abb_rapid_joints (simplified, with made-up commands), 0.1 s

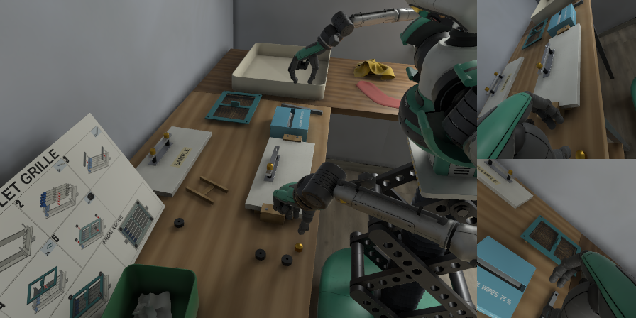R joints 75 104 -67 136 71 -57 41, 411 -342 155, 0 -1 -100, 100 0 0, 34, tips 14 23 124, 24 71 126, 7 72 126, -10 40 66, -21 39 60. L joints 118 105 -123 132 101 -52 -40, 347 277 66, 0 -1 -100, -50 87 -1, 33, tips 15 -23 124, 24 -71 126, 6 -71 125, -10 -40 66, -21 -39 59. Torso joints 223. Camera 334 862 638, 21 -79 -57, -97 -25 0
T_ROB_R: MoveAbsJ [75.3,104.1,-66.7,136.4,70.7,-56.8,41.0], v10, fine, tool0;
T_ROB_R: g_MoveTo 33.8;
T_ROB_R: Set_thumb [14.4,22.5,124.4];
T_ROB_R: Set_index [24.1,71.1,125.7];
T_ROB_R: Set_middle [6.7,71.5,125.6];
T_ROB_R: Set_ring [-9.6,40.4,65.9];
T_ROB_R: Set_little [-21.1,39.1,59.6];
T_ROB_L: MoveAbsJ [118.1,104.8,-122.9,131.7,100.5,-52.1,-40.4], v10, fine, tool0;
T_ROB_L: g_MoveTo 33.2;
T_ROB_L: Set_thumb [15.4,-22.8,124.2];
T_ROB_L: Set_index [23.8,-71.3,125.9];
T_ROB_L: Set_middle [5.8,-70.7,124.8];
T_ROB_L: Set_ring [-10.1,-40.2,66.1];
T_ROB_L: Set_little [-21.4,-38.9,59.2];
Set_torso [223.0];

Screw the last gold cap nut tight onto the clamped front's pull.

T_ROB_R: MoveAbsJ [75.3,104.0,-66.7,136.4,70.7,-56.8,41.0], v10, fine, tool0;
T_ROB_R: g_MoveTo 33.9;
T_ROB_R: Set_thumb [14.5,22.4,124.4];
T_ROB_R: Set_index [24.0,71.1,125.7];
T_ROB_R: Set_middle [6.7,71.6,125.6];
T_ROB_R: Set_ring [-9.6,40.1,65.7];
T_ROB_R: Set_little [-20.9,39.1,59.7];
T_ROB_L: MoveAbsJ [117.1,108.5,-122.3,130.6,102.4,-54.1,-46.4], v200, fine, tool0;
T_ROB_L: g_MoveTo 33.3;
T_ROB_L: Set_thumb [15.3,-22.8,124.2];
T_ROB_L: Set_middle [5.8,-70.5,124.7];
T_ROB_L: Set_ring [-10.2,-39.9,65.8];
T_ROB_L: Set_little [-21.1,-38.9,59.2];
